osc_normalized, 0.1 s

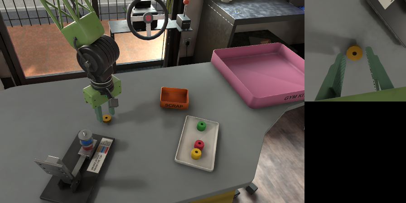R 915 69 23, 0 0 -100, -27 -96 0, 39. Base. Camera 1290 -365 613, -31 67 -67, 88 47 5

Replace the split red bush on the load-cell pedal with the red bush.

[0.013, -0.048, 0.081, 0.000, 0.000, -0.074, 0.08, 0.000, 0.000, 0.000]
